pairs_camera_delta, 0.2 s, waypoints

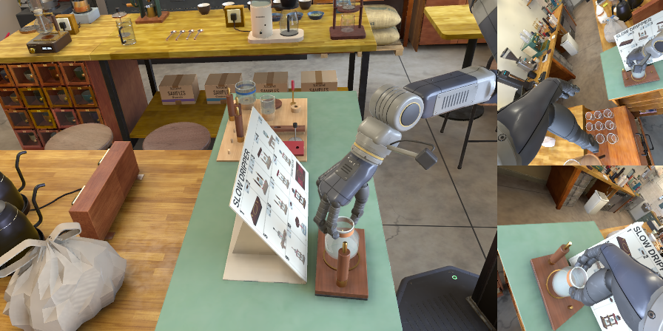R 179 112 796, 8 80 60, -87 35 -35, 34, tips 15 22 124, 24 72 125, 6 71 125, -10 43 56, -22 42 51. L 403 -48 455, 8 80 60, 97 -21 14, 96, tips 15 12 123, 21 -106 124, 4 -106 125, -13 -107 122, -28 -104 102. Base. Camera 1613, -8 -80 -60

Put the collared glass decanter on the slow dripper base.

R: position x=+0 y=+9 z=+2 rotation rx=-0.3 ry=-0.3 rz=+0.1 grip=-15 thumb thumb_x=+1 thumb_y=+17 thumb_z=-4 index index_x=-1 index_y=-8 index_z=-2 middle middle_x=+0 middle_y=-8 middle_z=-2 ring ring_x=+0 ring_y=-1 ring_z=+0 little little_x=+1 little_y=+0 little_z=+0 | L: position x=+0 y=-1 z=+0 rotation rx=-0.1 ry=+0.0 rz=+0.0 | base forward=+0 left=+0 turn_left=+0.0
